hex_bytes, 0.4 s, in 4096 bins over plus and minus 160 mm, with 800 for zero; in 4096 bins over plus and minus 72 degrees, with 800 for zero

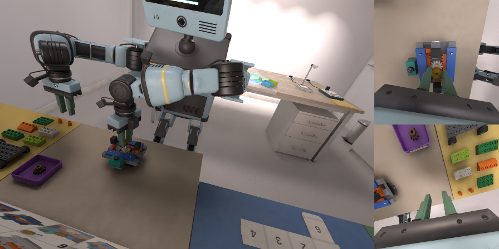R -396 373 583, 0 100 0, -97 0 26, 27. L -157 420 507, 0 100 1, 43 -1 90, 23. Base. Camera 514, 9 52 85, 99 -17 0

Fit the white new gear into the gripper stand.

800800800800800800C08800800867800800800FF8800800800
